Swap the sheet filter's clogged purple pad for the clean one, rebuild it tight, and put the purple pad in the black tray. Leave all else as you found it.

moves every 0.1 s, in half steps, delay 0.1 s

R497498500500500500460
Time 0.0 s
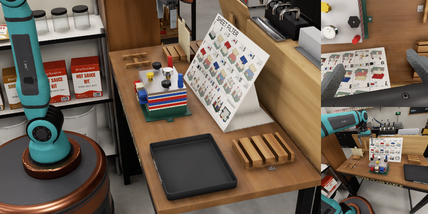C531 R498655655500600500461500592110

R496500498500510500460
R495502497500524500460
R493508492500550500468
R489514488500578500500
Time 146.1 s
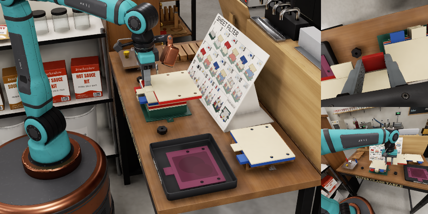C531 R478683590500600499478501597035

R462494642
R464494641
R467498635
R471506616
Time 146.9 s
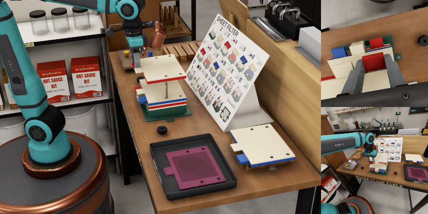C531 R469686627501600500477500597035

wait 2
R497496500
hold
R497500500
R498506501
R500508500
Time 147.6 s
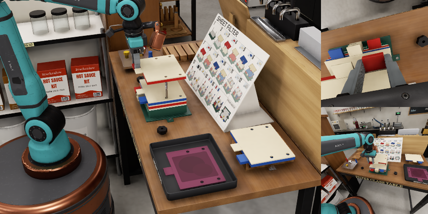C531 R469687627501600501478499597035

R500510500
R499510498
R497510500
R497510500
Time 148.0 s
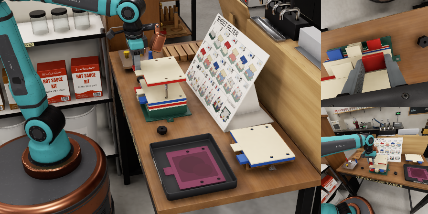C531 R469689627501600501478499597035

R498510501
R498510501
R498510501
R499512498
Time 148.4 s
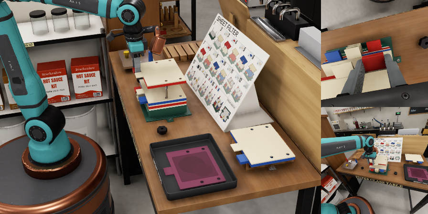C531 R469691628501600501478499597035

R499512498
R499512498
R497510500
R498510501
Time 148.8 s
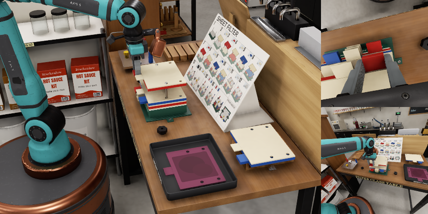C531 R469694627501600501478499597035

R498508501
R498506501
hold
hold
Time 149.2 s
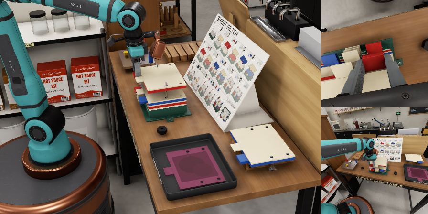C531 R469696628501600501478499597035

hold
R499512498
R499528498
R499536498
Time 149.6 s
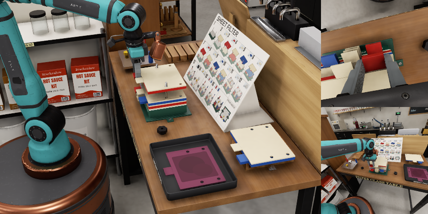C531 R469697628501600501478499597035

R497536500
R497530500
R498524501
R498514501
